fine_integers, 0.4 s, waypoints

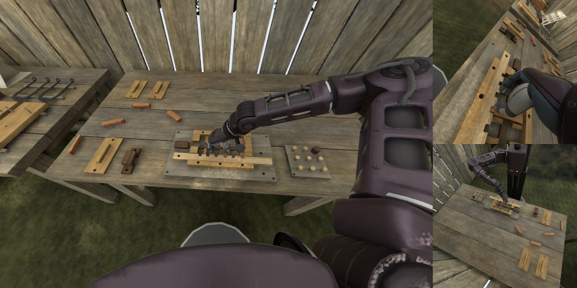R 412 -40 78, -6 -12 -99, 35 93 -13, 25, tips 12 20 104, 20 58 105, 5 58 105, -8 34 55, -18 33 50. Base. Camera 123 -9 536, 58 -4 -82, -7 -100 0
41167,-4011,7840,-5577,-30521,2023,2452,1220,2043,10390,2041,5753,10531,473,5756,10481,-837,3403,5526,-1758,3265,4964,0,0,0

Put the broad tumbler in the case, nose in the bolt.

41140,-3956,7858,-5577,-30519,2038,2480,1228,2019,10392,2038,5744,10529,470,5717,10477,-844,3415,5478,-1734,3228,4932,-404,11858,-1348
